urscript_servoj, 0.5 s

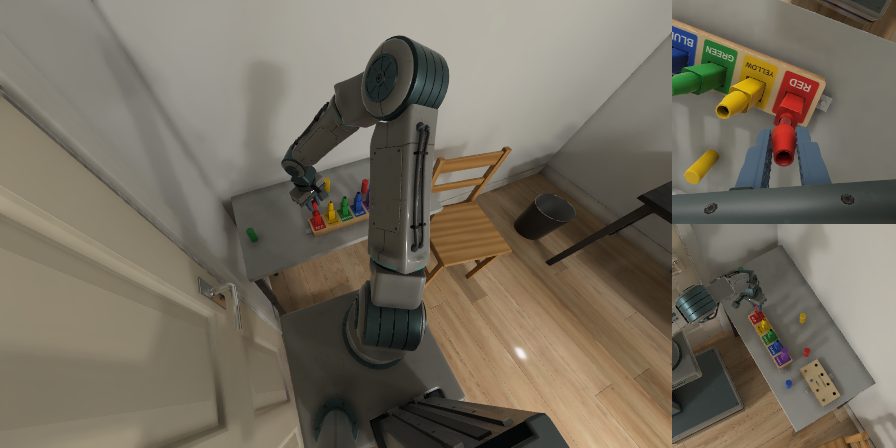R joints 25 36 41 119 -52 42 -156, 508 33 141, 8 -14 -99, -47 87 -16, 21. Torso joints 594. Base. Head -19 55. Camera -8 127 774, 54 -18 -82, -32 -95 0
servoj([0.4304, 0.6276, 0.7191, 2.0736, -0.9001, 0.7334, -2.7273])
rq_move(206)
set_torso([0.594])
set_base([0.000, 0.000, 0.0000])
set_head([-0.3304, 0.9662])

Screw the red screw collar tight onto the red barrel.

servoj([0.4331, 0.6289, 0.7180, 2.0706, -0.8996, 0.7344, -2.7303])
rq_move(216)
set_base([0.000, 0.000, 0.0002])
